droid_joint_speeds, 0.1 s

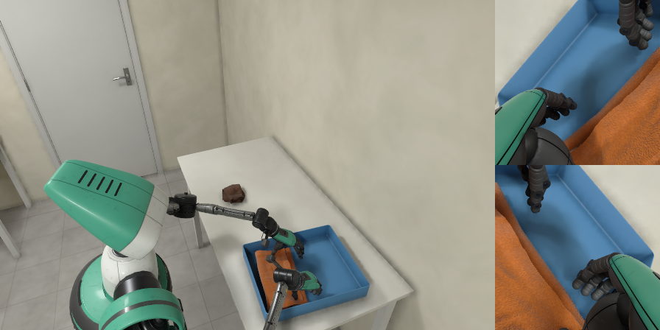R joints 48 29 -47 97 29 -72 33, 577 -91 37, 1 1 -100, 97 23 1, 51, tips 15 14 124, 21 80 125, 4 79 125, -12 80 122, -28 82 109. L joints 60 33 -60 88 45 -61 23, 602 85 37, 1 0 -100, -90 43 -1, 96, tips 15 12 123, 21 -106 124, 4 -106 126, -13 -107 121, -27 -101 104. Torso joints 239. Base. Camera 140 -702 1123, 30 77 -57, 93 -38 -3

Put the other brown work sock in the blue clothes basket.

[0.16, -0.12, 0.03, -0.33, 0.08, 0.08, -0.17, 0.47, 0.000, 0.000, 0.000, 0.000, 0.000, 0.000, 0.000, 0.000, 0.000, 0.000, 0.000, 0.000, 0.000, 0.000, 0.000, 0.13, -0.19, 0.01, -0.34, 0.07, 0.03, -0.16, 0.00, 0.000, 0.000, 0.000, 0.000, 0.000, 0.000, 0.000, 0.000, 0.000, 0.000, 0.000, 0.000, 0.000, 0.000, 0.000, 0.000, 0.000, 0.000, 0.00]
